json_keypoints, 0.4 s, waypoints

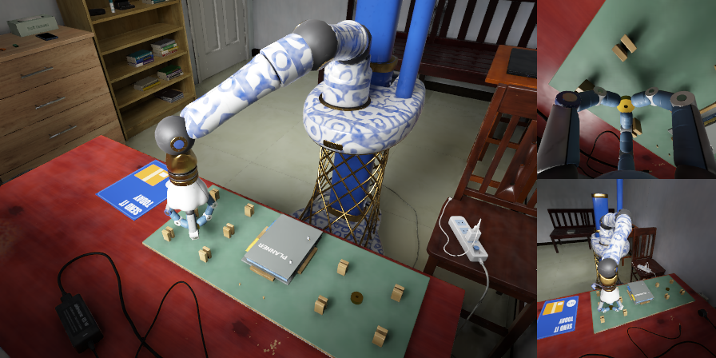R 647 -127 796, 0 0 -100, -25 97 0, 18, tips 0 -18 131, 14 8 132, -15 8 131. Base. Camera 1037 323 1377, -67 -42 -61, -52 86 -2
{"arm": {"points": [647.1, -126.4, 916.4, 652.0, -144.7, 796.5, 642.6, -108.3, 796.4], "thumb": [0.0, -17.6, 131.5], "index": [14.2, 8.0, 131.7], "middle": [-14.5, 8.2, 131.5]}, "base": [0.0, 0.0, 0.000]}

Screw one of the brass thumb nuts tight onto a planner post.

{"arm": {"points": [630.8, -6.8, 934.9, 638.5, -15.1, 814.9, 623.5, 2.4, 814.9], "thumb": [0.0, -11.1, 127.7], "index": [4.3, 2.6, 124.9], "middle": [-5.5, 3.2, 125.5]}, "base": [-0.1, 0.0, 0.000]}
